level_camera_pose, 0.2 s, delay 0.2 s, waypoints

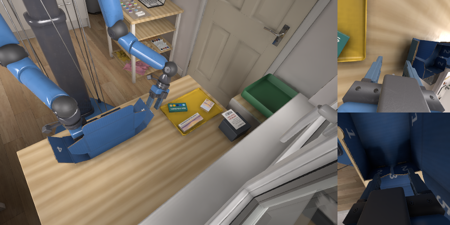R -280 754 385, 1 100 -2, 60 -3 -80, 74. L 18 774 614, -31 86 -41, -69 -50 -52, 59. Base. Camera 834, 11 79 60, 99 -14 0
R430688346501600498560497420074 L505694403469586459431450448059 B500500500

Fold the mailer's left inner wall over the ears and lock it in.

R430691346501600499560498420073 L491683394465583456433445450070
